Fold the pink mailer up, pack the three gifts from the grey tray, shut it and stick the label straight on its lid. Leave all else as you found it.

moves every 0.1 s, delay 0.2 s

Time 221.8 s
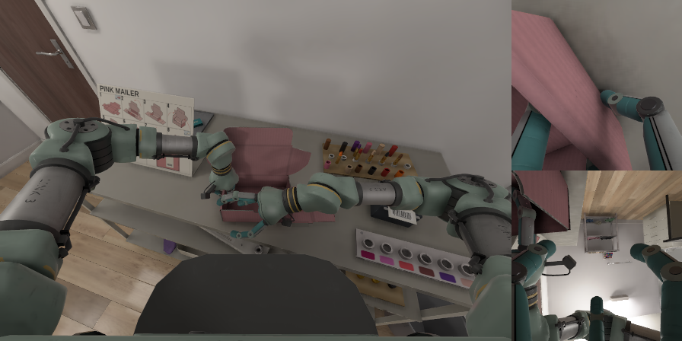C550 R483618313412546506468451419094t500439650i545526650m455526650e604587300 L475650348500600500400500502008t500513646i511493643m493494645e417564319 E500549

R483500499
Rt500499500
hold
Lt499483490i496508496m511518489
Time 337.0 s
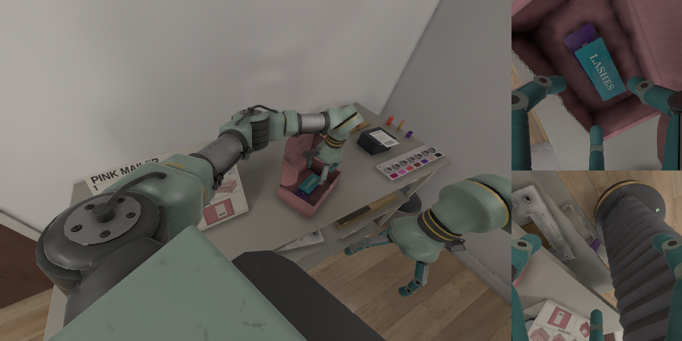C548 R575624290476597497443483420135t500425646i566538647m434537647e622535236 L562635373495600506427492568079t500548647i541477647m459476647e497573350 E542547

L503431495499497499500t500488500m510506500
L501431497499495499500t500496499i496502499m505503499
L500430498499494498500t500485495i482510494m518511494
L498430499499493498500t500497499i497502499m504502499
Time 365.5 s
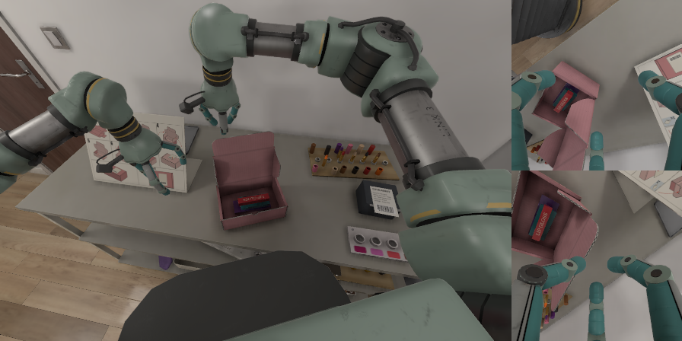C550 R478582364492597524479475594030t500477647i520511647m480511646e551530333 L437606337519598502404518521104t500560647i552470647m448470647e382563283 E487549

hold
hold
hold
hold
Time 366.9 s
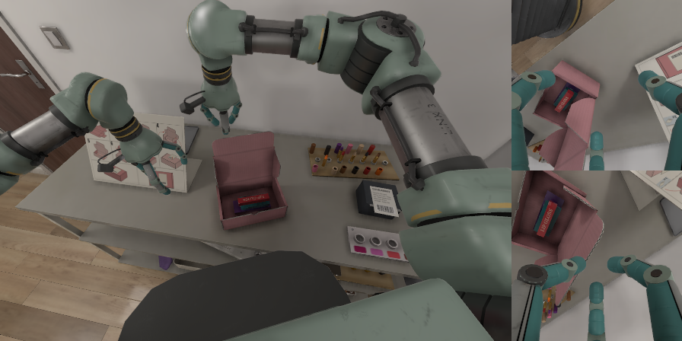C550 R479582364495597524478476594030t500477647i520511647m480511646e550529333 L438608340521598501405520526104t500560647i552470647m448470647e382563284 E487549

R501520498 L515543543504523486500
R501525498t500505500i496498500m503498500 L519542540504521487500
R502532499t500506500m504498500 L530539531504515491500
R502535499t500506500i496497500m504498500 L540537521
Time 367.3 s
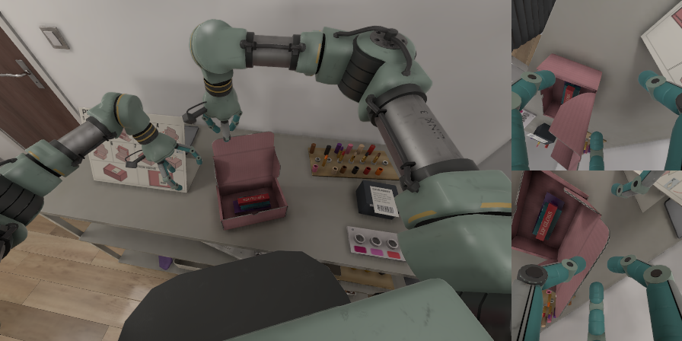C550 R479589363495597524478476594029t500477647i519511647m480511646e551533334 L443623354537593497420533551104t500560647i552470647m448470647e391571290 E487549

R501528499t500506500i496497500m504498500 L544538513
R501517499501500501500t500506500i496497500m504498500 L541542507
R500507499t500506500i495497500m504498500 L531549502
Rt500506500i495497500m504498500 L522552497
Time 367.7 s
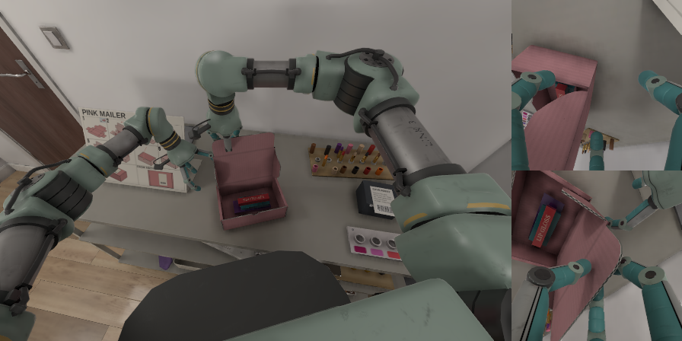C550 R479600363495597524478476594017t500485647i515508647m484509647e551541335 L455636362542590495428537559104t500560647i552470647m448470647e405578297 E487549

Rt500506500i495497500m504498500 L513543494
Rt500500499i495497500m505497500 L508529491
R500498498501500500500i494496499 L504514490
R501499497503500501500i493495499m506496499 L504505489500500500500
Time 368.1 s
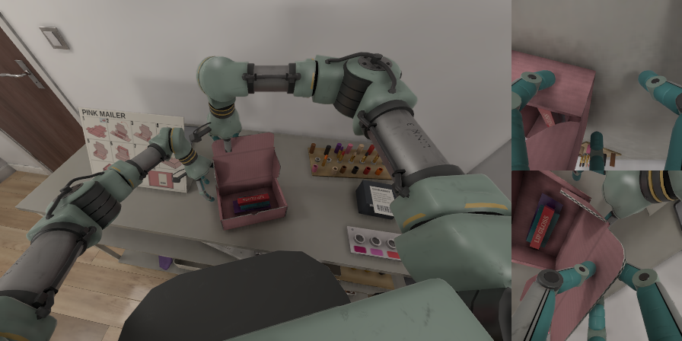C550 R479601363494597525478475594008t500490648i511507648m488507647e551542335 L462653362542591495428537559104t500560647i552470647m448470647e415587298 E487549

R502499494505500501500m506496499 L502500492
R503499492508500502500
R504501484515500503500t500507497i491494494m508495495
R506503477523500505500t500513494i483490488m515491489
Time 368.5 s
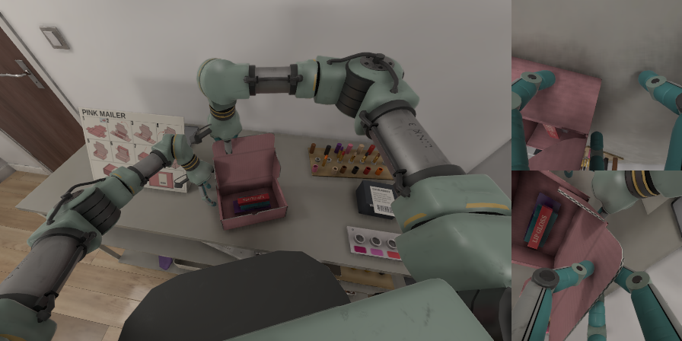C550 R479601363493596528478471593003t500488647i507504648m492505648e552542335 L464656359542591495428537559104t500560647i552470647m448470647e414590296 E487549

R507506473528500507500t500517490i478487482m520488484
R507508473529500507500t500516491i479488484e502512501
R506510477530500507500e494517502
R505512480530500507500m518489486
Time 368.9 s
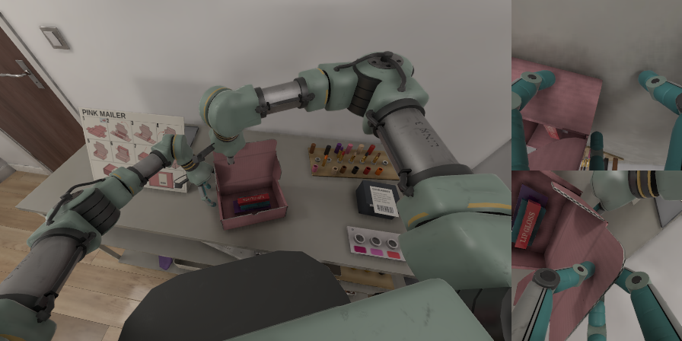C550 R480602357488585552481447583000t500490646i505504647m494504646e556541335 L463656359542591495428537559104t500560647i552470647m448470647e414590296 E487549

R504513484530500507500
R503515487530500507500e481543501
R502516490530500507500e488565499
R502517491530500508500e497586493
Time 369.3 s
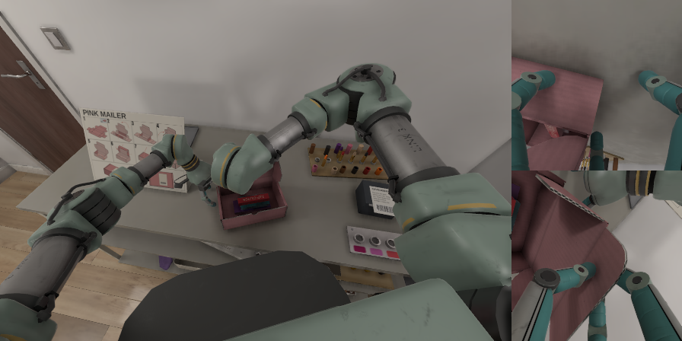C549 R482605351482561577486420559000t500491645i505505647m494505646e552546336 L463656360542591495428537559104t500560647i552470647m448470647e414591297 E487549

R502517493530500508500e504591486
R502518494530500507500e506585480
R502518495530501506500e505569479
R502518496530501506500e502554479
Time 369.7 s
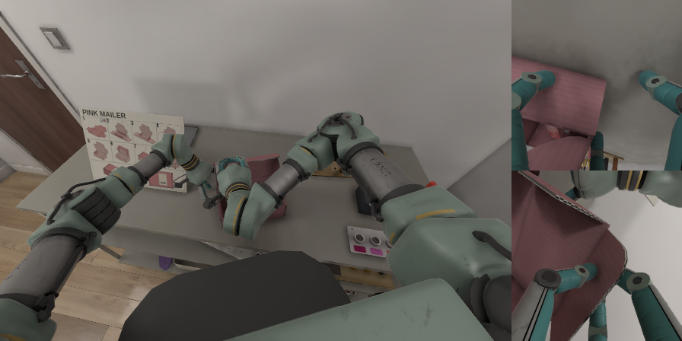C549 R482607349477528593495404528000t500492645i504506647m494506646e550570334 L463656360542591495428537559104t500560647i552470647m448470647e414590297 E487549

R501518498530501507500e499543481
R501518500530500507500e498537481 Lm500499500
R500518502530500506500e496533482
R500516504528500506500e495530482
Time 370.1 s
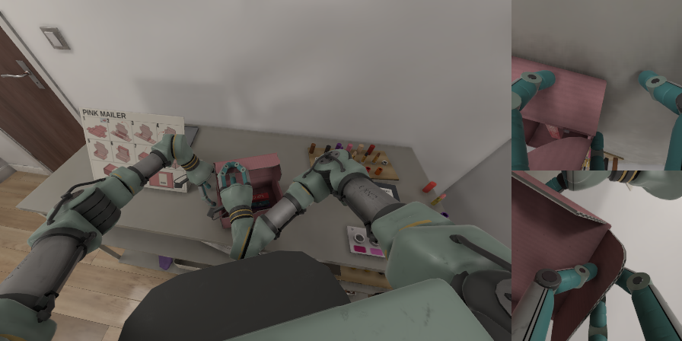C549 R482611348477492597503400492000t500492645i505506647m494506646e551592327 L463656360542591495428537559104t500560647i552470647m448470647e414590297 E487549

R500512503520500504500i480486484
Lm500499500
hold
hold
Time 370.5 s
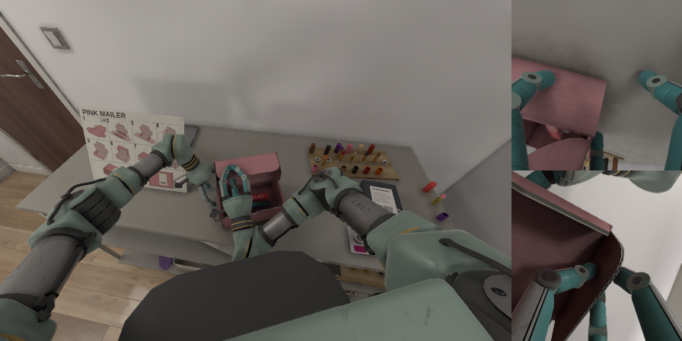C550 R482615349479462590510408463000t500492645i505505647m494506646e550602321 L463656359542591495428537559104t500560647i552470647m448470647e414590297 E487549

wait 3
L501499499
hold
hold
R499505502503501500500
R499508504507502501500e496511492
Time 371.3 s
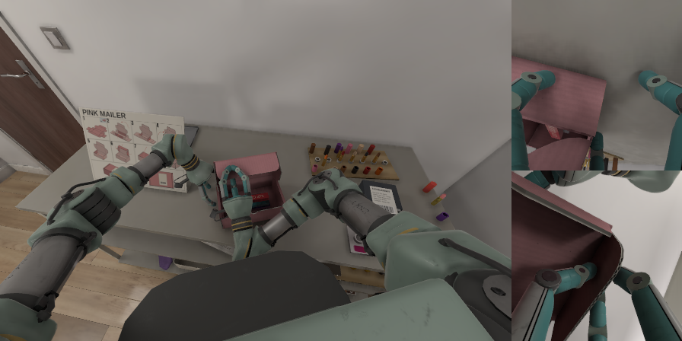C549 R482615349479461589510408462000t500492645i505505647m494506646e550603321 L464656359542591495428537559104t500560647i552470647m448470647e414590297 E487549

R499508504e496511492
R499505502502501500500e499507495
R500498500493501498500e505498502
R501493498484501496500t500510494i485489489m515490490
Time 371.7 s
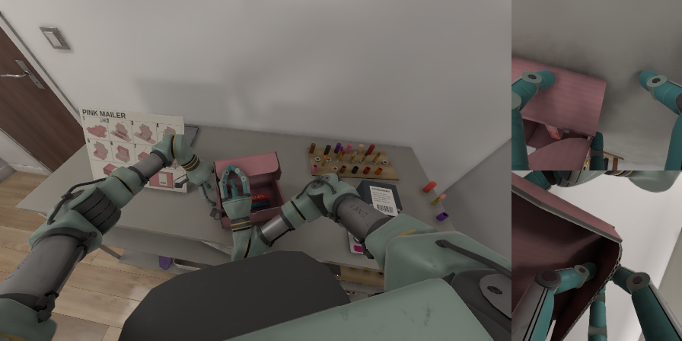C549 R482616350480455587511411456000t500492645i504505647m494505646e549606319 L464656360542591495428537559104t500560647i552470647m448470647e414590297 E487549

R501488499475501493500t500504498i495496497m505497497e517487509
R500484500469500492500t500499500i501501500m499501500e517482512
R500482502465500491500t500498500i502501500m498501500e516479513
R499481504464500491500t500497500i502501500m497501500e512477514
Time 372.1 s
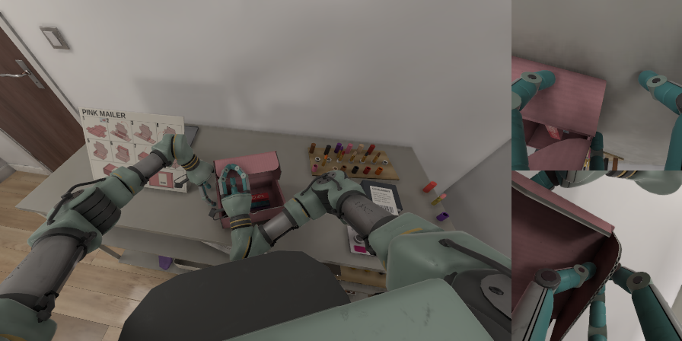C550 R482614350479473594507404473001t500491646i505505647m493506646e552604320 L464656359542591495428537559105t500560647i552470647m448470647e414590297 E487549

R499480507463500491500t500496500i503501500m496501500e508477513
R498480509463500491500t500488500i515506499m488505500e504477512
R498482510465500492500t500480501i525511498m478510500e500477512
R498484508467499493500t500482501e497477511
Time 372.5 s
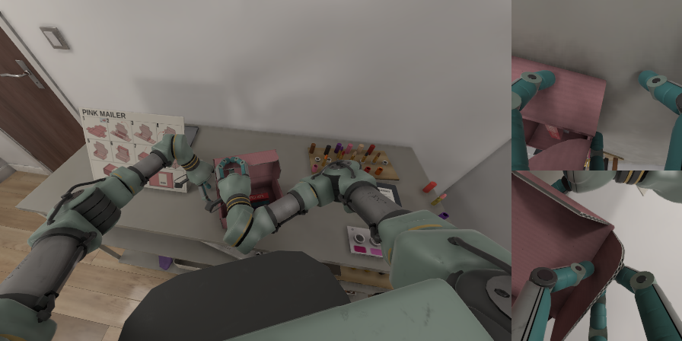C550 R481609352479516596497401516008t500487646i507508647m490508646e557597324 L464656359542591495428537559105t500560647i552470647m448470647e414590297 E487549

R500483499472499494500i512506500m488505500e493480510
R502480490476499494500t500498500i502500501m498501500e491479510
R509473485478500495500t500492500i506503501m494503500e497457517
R514467488478500494500t500484500i512507500m487508500e506433522
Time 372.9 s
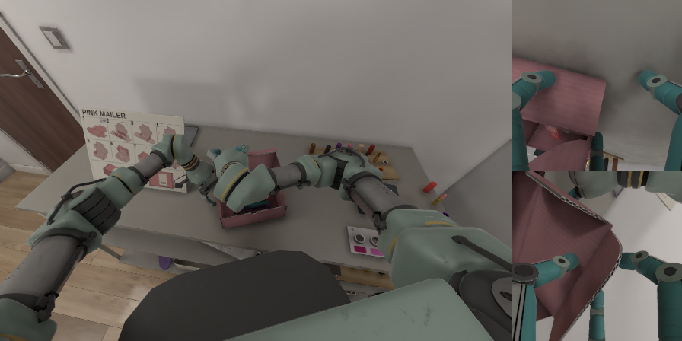C550 R481605354481552583489415551051t500467647i529518646m471517646e556591327 L464656359542591495428537559105t500560647i552470647m448470647e414590296 E487549

R512462501476500494500t500483500i514508500m485508500e511423521
R504463515474500493500e504440513
R495471528473500494500m495503500e495467506
R491483536474500494500e484489502
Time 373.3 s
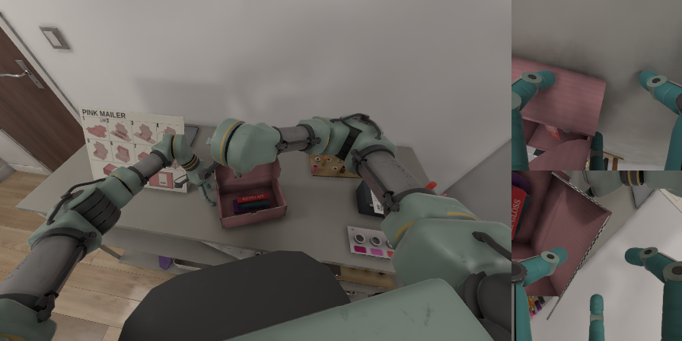C550 R485595351485573567484432571078t500452647i540523647m459523647e557571334 L464656359542591495428537559105t500560647i552470647m448470647e414590297 E487549

R494501538474500494500e481502500 Lm500501500
R498511536476500495500e479509499 Lm500501500
R501513523483500497500 Lm501500500
R502507511 Lm500499500
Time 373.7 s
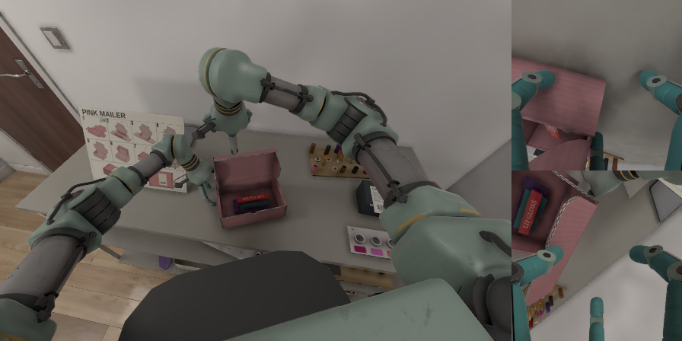C550 R483590363491591540480459589084t500450647i543525647m457525647e554562335 L464656359542591495428537559105t500560647i552470647m447470647e414590296 E487549

hold
hold
hold
hold
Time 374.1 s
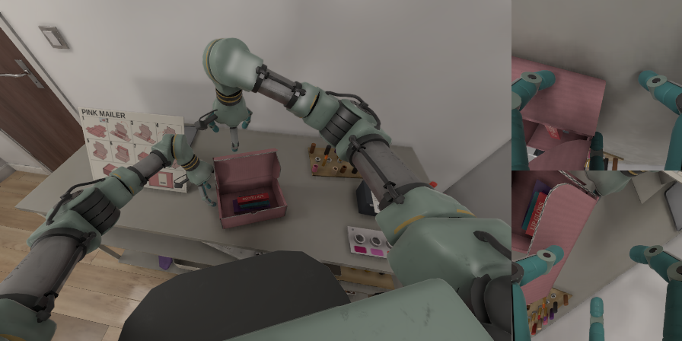C550 R483593367493595529479470593084t500450647i543525647m457525647e551563335 L464656359542591495428537559105t500560647i552470647m448469647e414590296 E487549

hold
R500499499
R499499498
hold
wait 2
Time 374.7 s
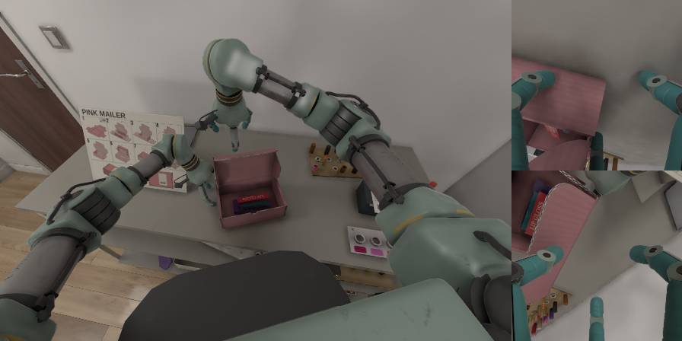C550 R483594367493595530479469593084t500450647i543525647m457525647e551564335 L464656359542591495428537559105t500560647i552470647m447469647e414590296 E487549

R503510491494500498500
R505521482488500497500
R507529473484500496500
R508529468484500496500
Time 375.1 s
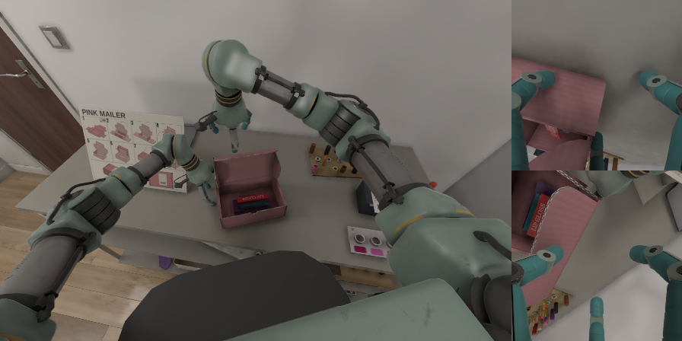C550 R483595366494596527479472594084t500450647i543525647m457525647e550564335 L464656359542591495428537559105t500560647i552470647m447470647e414590296 E487549

R508528465485500497500e504513498 L501498498
R508528465486500497500e504517497
R507530467488500497500
R507532470490500497500t500498500
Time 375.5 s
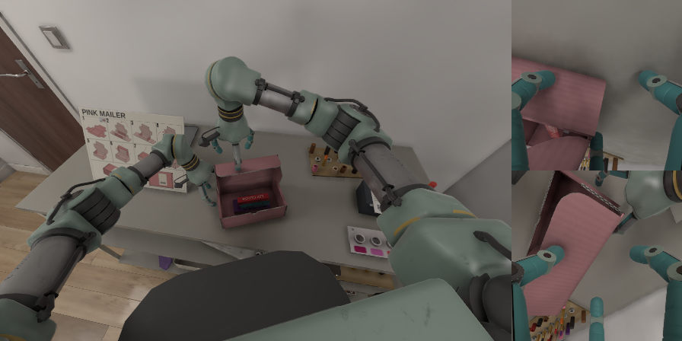C550 R485606355498600509478491597083t500451647i543525647m457525647e552566335 L464656359542591495428537559105t500560647i552470647m448469647e414590296 E487549

R506535472491500498500
R506535474493500499500
R505534481501500500500t500499500e506533491
R503530490509500502500e506536489
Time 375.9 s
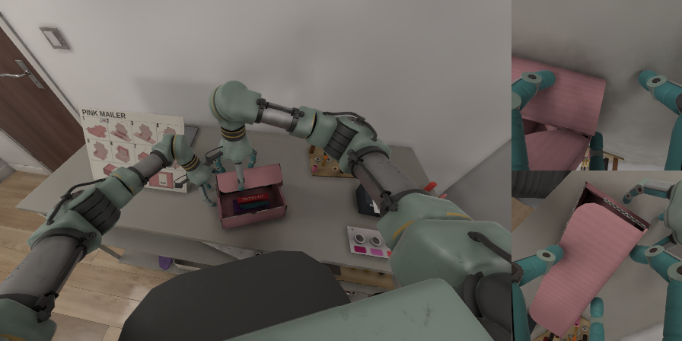C550 R488617345501600496478504597086t500448647i543526646m457526646e554572333 L464656359542591495428537559105t500560647i552470647m448469647e414590296 E487549

R500527500
R499525508t500505500i495496500m505496500
R497524513499500500500t500509500i492494500m508494500
R497521514497500499500
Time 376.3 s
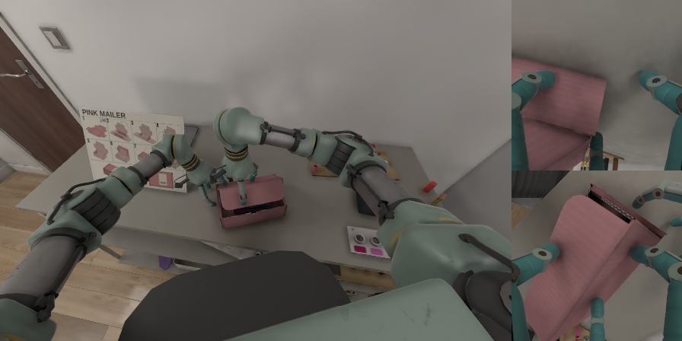C550 R488627342499600502478497597089t500444647i544526646m456526646e556583331 L464655359542591495428537559105t500560647i552470647m447469647e414590297 E487549

R498517510
R500514504500500500500
Rm503497500
R501506500t500511499i496496500m504496500
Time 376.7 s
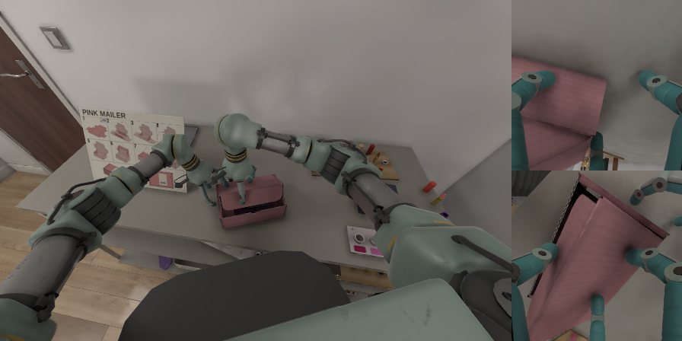C549 R487633346500600501478499597081t500444647i538524646m462524646e554588329 L464656359542591495428537559105t500560647i552470647m447470647e414590297 E487549

Rt500509499i499497500m501497500
Rt500507499i501498500m499497500
Rt500505500i502499501m497499501
R501503499500500499500t500503500i504500501m496499501
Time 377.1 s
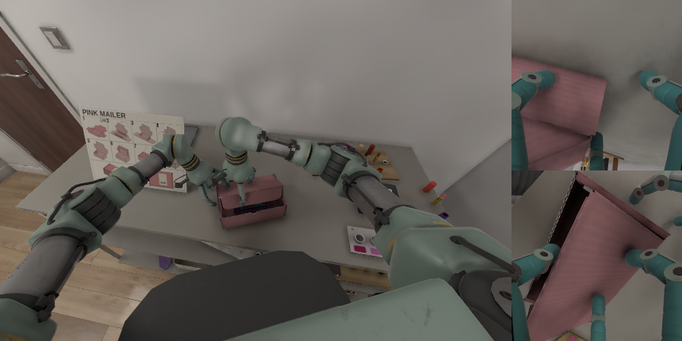C550 R487635346499600503478497597078t500446647i537524646m463524646e555590328 L464656359542591495428537559105t500560647i552470647m447470647e414590297 E487549

R501505497503500500500
R502508496506500501500t500503500i505500501m495500501e503516492
R503510494509500502500
R503510493510500503500
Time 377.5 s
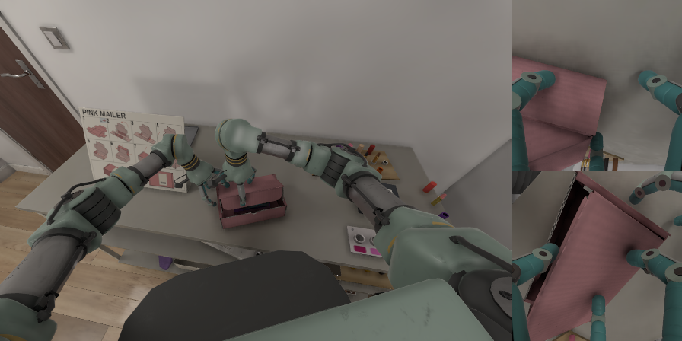C550 R487635346499600504478496597081t500445647i538525646m462525646e555590328 L464656359542591495428537559105t500560647i552470647m447470647e414590297 E487549

R503510492509500502500t500504500
R503510492506500501500t500505500i501497501m498497501
R503507491499500499500t500504500i503498500m496498501
R504504488493500498500t500501500i507500501m492501501
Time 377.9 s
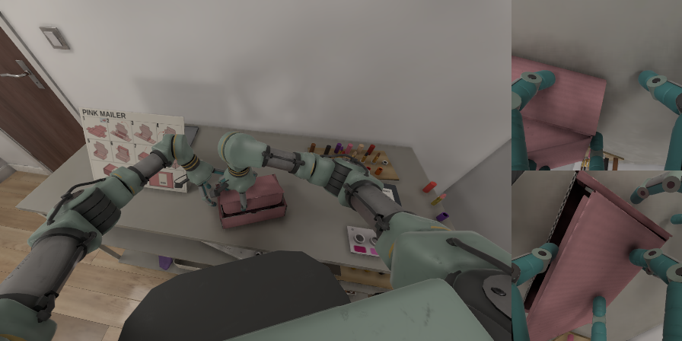C550 R488638344496598517478483596085t500444647i540527646m461527646e558596325 L464656359542591495428537559105t500560647i552470647m447469647e414590297 E487549

R503502488490500498500t500498500i509502501m490502501
R503503489490501498500i510501501m490502501
R502506491492501498500i508500500m492500500
R502508492494500498500i506498499m493498500
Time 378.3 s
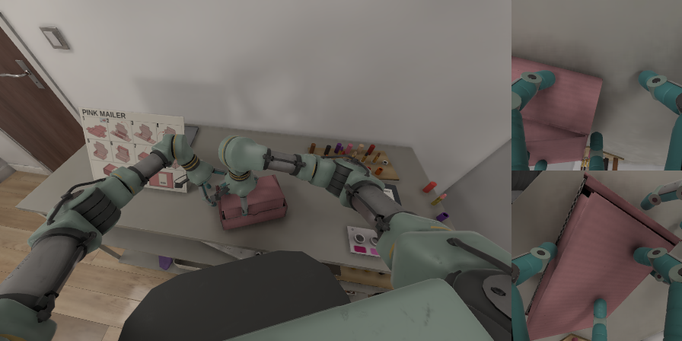C550 R489640340497599512478488597095t500443647i546531647m455531647e559596324 L464656359542591495428537559105t500560647i552470647m447469647e414590297 E487549

R502509493i505497499
R501510495m496496500
R501512497m498496500
R501513498i500499500e498515491
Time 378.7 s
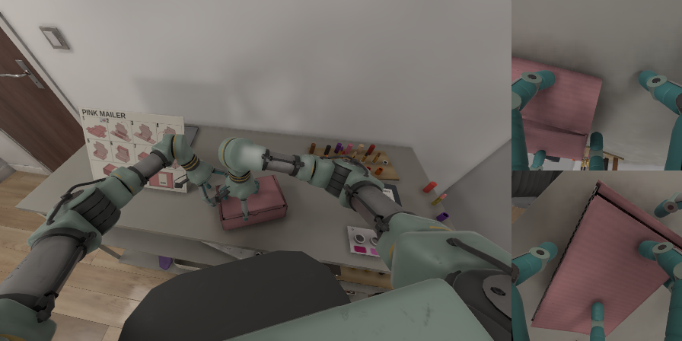C550 R489643337499600505478495597103t500442647i553529646m448531647e558597324 L464656359542591495428537559105t500560647i552470647m447469647e414590296 E487549

R501510498i499499500m500497500
R501505498i498500500m502498500
R501496499
R501485499i497499501m504497501
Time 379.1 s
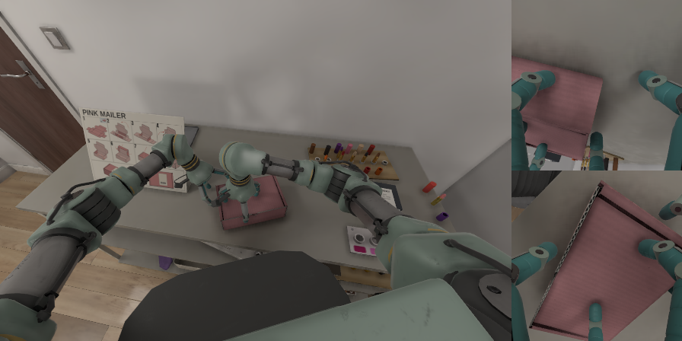C549 R489646338499600506477494597104t500442647i553529646m446529646e558600323 L464656359542591495428537559105t500560647i552470647m447469647e414590297 E487549

R501471499
R501462497i498500501m503500501
R501469496m501502500
hold
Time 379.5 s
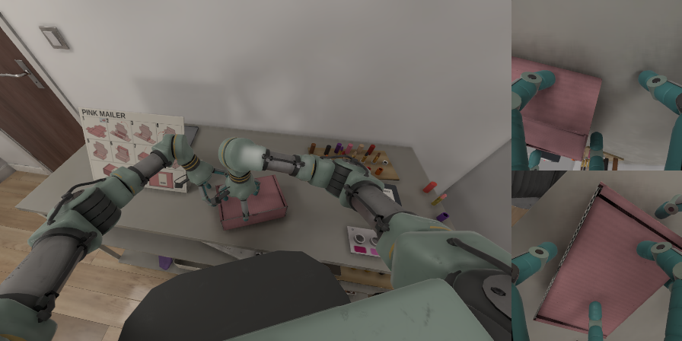C550 R489642337499600505477495597100t500442647i551528646m449527647e558596324 L464656359542591495428537559105t500560647i552470647m447469647e414590296 E487549

R501494498
hold
hold
R507486495511500503500t500504500i497498500m504498500e509499500 L498487503t500496500i497502500m503502500
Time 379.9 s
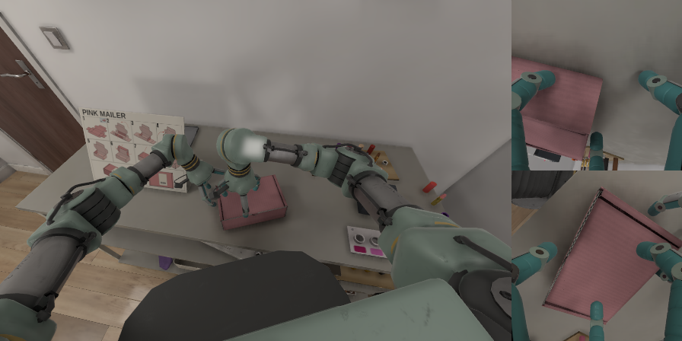C550 R490635336499600505478495597100t500442647i550529647m450529647e559590328 L464656359542591495428537559105t500560647i552470647m447469647e414590297 E487549

R515475490522499505500t500512500i490494500m510494500e521496500 L495476506t500495500i496502500m504503500
R527475494532499508500m510494500e534503494 L494464506
R534485502535500508500t500508500i490494500m510494500e542517485 L495460501i496502500m504503500
R538496511536501509500t500507500i489494500m510494500 L494460497502501501500t500499500i496502500m504502500
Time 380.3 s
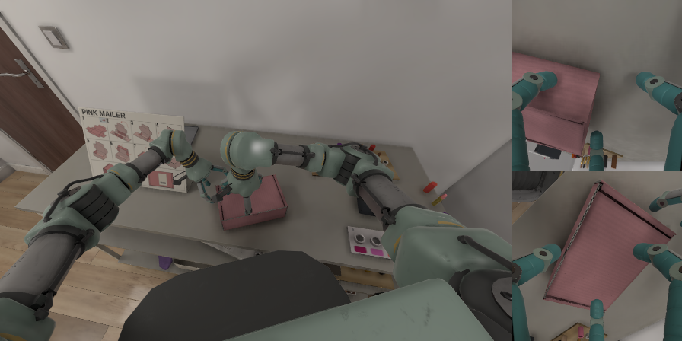C550 R493630335495598520477480595087t500449647i545526647m455526647e562589327 L463651361542591495428537559098t500556647i549472647m450471647e414589297 E487549

R537501513536501508500t500511500i489494500m510494500 L491462496504503502500t500499500i496502500m504502500
R536502513534501508500t500512500i489494500m511494500 L487465497506504503500t500498500i496502500m504502500
R535502512533501507500t500512500i489494500m511494500e550521466 L485468497507506504500t500497500i496503500m504502500e484486495
R535501510532501507500t500513500i489494500m511494500e551506470 L483470497508506504500t500497500i496503500m504502500
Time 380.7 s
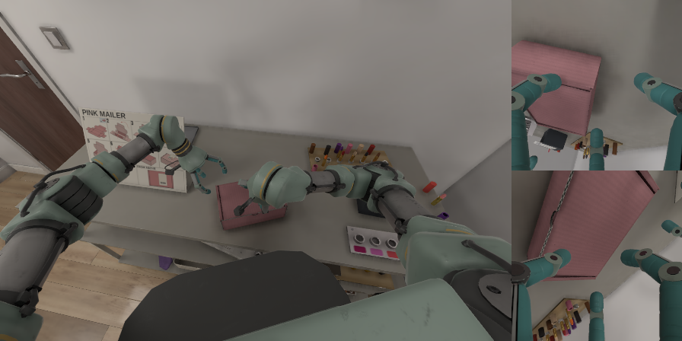C550 R504628340486580558482441578061t500461647i533519647m467519647e577597320 L460638361541591497428534561091t500555647i545474647m454474647e408582298 E487549

R536500508533501507500t500513500i489494500m511494500e551496473 L482470496509507504500t500496500i496503500m504502500
R535498506532501507500t500506498i492496497m507496497e546495474 L483471497509507504500t500495500i496502500m504503500
R532496503528500506500t500502500i498499500m501499500 L485474497508506504500t500495500i496502500m504503500
R525496501522500505500t500505498i494496497m506496497 L489481497506504503500t500495500i496502500m504503500
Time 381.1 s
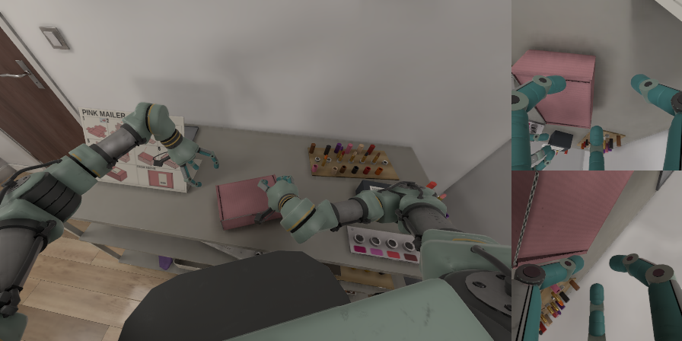C550 R517629344482552583489415551032t500476647i521512647m479512647e594602309 L454628360536593503432524569081t500551647i541477647m459476647e401577296 E487549

Rt500517493i481489490m519489490 L493488498t500495500i495502500m504502500
R506497500506500502500t500502501i500500501m501499501 Lt500495500i495503500m505502500
Rt500507498i491495496m508495497 L499498499500501500500t500495500i495503500m505502500
R500498500501500500500t500492504i510506506m491506506 Lt500495500i495503500m505503500
